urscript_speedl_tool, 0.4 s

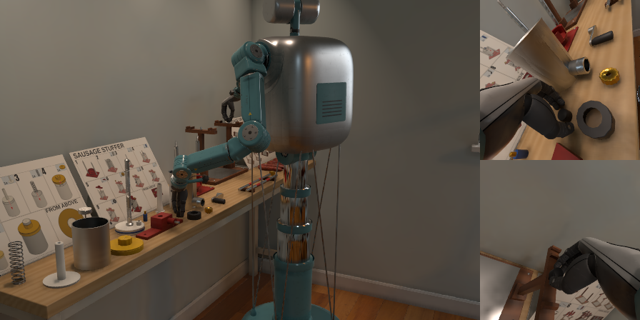R -61 291 2550, 0 100 0, -67 0 74, 17, tips 15 32 124, 20 64 125, 4 64 125. L -228 557 1762, 0 100 0, 38 0 -92, 40, tips 15 -19 124, 21 -74 125, 5 -74 125. Base. Camera 1376, 0 20 98, 100 0 0

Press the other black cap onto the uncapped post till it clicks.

speedl(in_tool([0.000, 0.000, 0.011, 0.00, 0.00, 0.00]), a=5) # right
rq_move(249) # right
set_thumb([-0.001, 0.005, -0.005]) # right
set_index([0.001, -0.004, -0.001]) # right
set_middle([-0.001, -0.002, -0.003]) # right
speedl(in_tool([0.000, 0.000, 0.000, 0.00, 0.00, 0.00]), a=5) # left
rq_move(150) # left
set_thumb([0.000, 0.000, 0.000]) # left
set_index([0.000, 0.000, 0.000]) # left
set_middle([0.000, 0.000, 0.000]) # left
set_base([0.000, 0.000, 0.000])
